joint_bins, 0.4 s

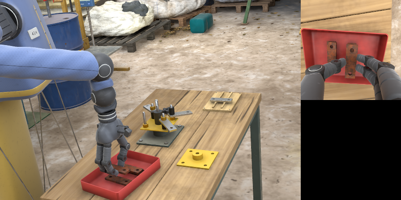R joints 112 76 -128 115 -73 -3 -115, 573 -554 63, 0 0 -100, -46 -89 0, 24, tips 0 -23 176, 15 23 178, -15 23 178. Torso joints 730. Base. Camera 975 -1810 816, -18 91 -37, 98 15 -12

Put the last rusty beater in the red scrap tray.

111 127 137 125 134 123 126 16 128 128 128 128 128 128 128 128 128 128 128 128 128
